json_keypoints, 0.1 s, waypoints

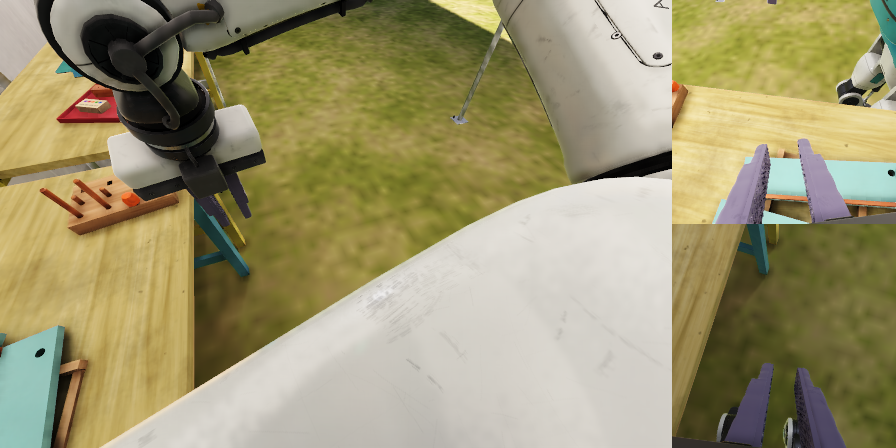R 415 -23 214, 21 -1 -98, -7 -100 0, 23. L 375 449 290, 8 -68 -73, -99 -11 0, 30. Base. Head -31 55. Camera 132 -38 515, 49 -30 -82, -52 -85 0
{"right": {"points": [389.1, -21.2, 331.0, 416.1, -0.9, 213.8, 413.3, -44.3, 213.7]}, "left": {"points": [366.2, 530.9, 377.8, 350.4, 446.7, 290.2, 400.4, 452.3, 290.2]}, "base": [0.0, 0.0, 0.000], "head": [-0.549, 0.959]}

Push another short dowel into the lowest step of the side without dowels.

{"right": {"points": [388.3, -19.3, 330.6, 416.0, 0.5, 213.5, 413.1, -42.9, 213.6]}, "left": {"points": [363.5, 532.1, 377.4, 348.9, 447.4, 290.0, 398.9, 453.5, 290.3]}, "base": [0.7, 0.0, -0.033], "head": [-0.534, 0.957]}
